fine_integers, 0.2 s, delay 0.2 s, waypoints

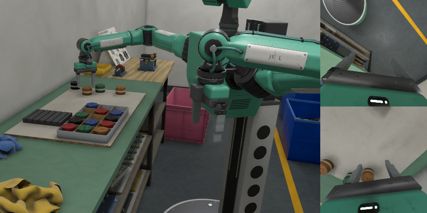R 538 -573 92, 0 0 -100, 95 31 0, 70. L 356 465 268, 0 0 -100, 0 100 0, 110. Base. Camera 726 1153 594, -32 -89 -34, -95 32 5
53824,-57275,9238,-18462,-25396,3,6979,35630,46548,26839,11,-31393,23,11000,0,0,0

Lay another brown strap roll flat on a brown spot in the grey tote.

52357,-65905,8308,-18521,-25364,-12,6979,35629,46593,26819,11,-31401,18,11000,-23,25,2
